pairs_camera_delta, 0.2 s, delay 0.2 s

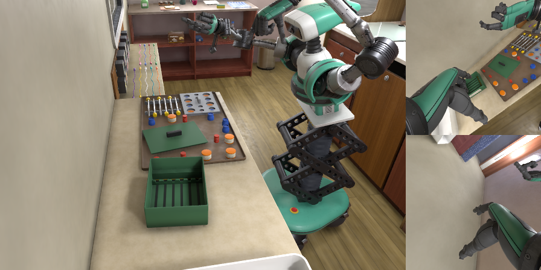R -57 -429 1193, -90 -16 -41, 29 48 -83, 96, tips 15 -12 123, 23 106 124, 6 106 125, -10 40 67, -21 39 60. L 207 -310 1033, 0 84 54, 100 -2 4, 72, tips 15 12 123, 15 -106 124, 6 -44 74, -10 -40 67, -21 -39 60. Base. Camera 779, 0 -84 -54

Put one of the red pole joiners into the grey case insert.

R: position x=+14 y=+86 z=+41 rotation rx=-18.9 ry=+26.6 rz=-35.7 thumb thumb_x=+0 thumb_y=+0 thumb_z=+0 index index_x=+0 index_y=+0 index_z=+0 middle middle_x=+0 middle_y=+0 middle_z=+0 ring ring_x=+0 ring_y=+0 ring_z=+0 little little_x=+0 little_y=+0 little_z=+0 | L: position x=+0 y=+0 z=+0 grip=-1 thumb thumb_x=+0 thumb_y=+0 thumb_z=+0 index index_x=+0 index_y=+0 index_z=+0 middle middle_x=+0 middle_y=+0 middle_z=+0 ring ring_x=+0 ring_y=+0 ring_z=+0 little little_x=+0 little_y=+0 little_z=+0 | base forward=+0 left=+0 turn_left=+0.0
